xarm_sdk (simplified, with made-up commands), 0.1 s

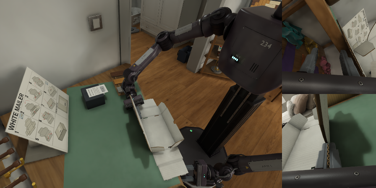R 513 -174 816, 9 96 -26, 94 -17 -28, 3. L 456 158 740, 91 -41 -5, -20 -54 82, 44. Base. Camera 790 290 1529, -36 -61 -70, -89 46 6
right.set_servo_cartesian([512.5, -173.7, 815.6, -133.2, -67.3, 35.4])
right.set_gripper_position(20)
left.set_servo_cartesian([455.7, 158.1, 740.1, 93.5, -34.9, 63.7])
left.set_gripper_position(338)
base.move(0.0, 0.0, 0.0)

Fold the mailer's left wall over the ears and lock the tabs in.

right.set_servo_cartesian([511.9, -174.7, 812.5, -133.8, -67.5, 35.9])
right.set_gripper_position(0)
left.set_servo_cartesian([454.6, 157.0, 762.8, 93.5, -34.8, 65.6])
base.move(0.1, -0.1, 0.0)
